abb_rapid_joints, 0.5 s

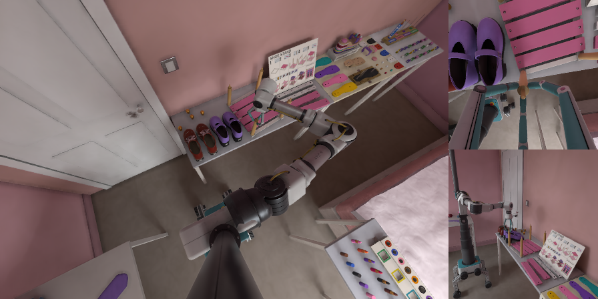R joints 54 81 -61 117 82 -87 165, 451 -462 205, 0 0 -100, -64 -77 0, 24, tips 0 -18 199, 15 9 199, -17 9 200. Torso joints 432. Base. Camera 31 -35 1171, 32 -15 -93, -44 -90 0
MoveAbsJ [54.4,81.2,-60.6,117.3,82.2,-86.8,164.7], vmax, fine, tool0;
g_MoveTo 23.6;
Set_thumb [0.0,-17.8,199.5];
Set_index [15.3,9.2,199.5];
Set_middle [-16.6,9.1,199.6];
Set_torso [432.2];
Set_base [0.0,0.0,0.0];

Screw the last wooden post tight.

MoveAbsJ [54.1,81.1,-60.2,117.2,82.3,-87.1,130.7], vmax, fine, tool0;
g_MoveTo 40.5;
Set_thumb [0.0,-27.2,199.2];
Set_index [23.7,13.8,199.4];
Set_middle [-23.2,13.8,199.2];
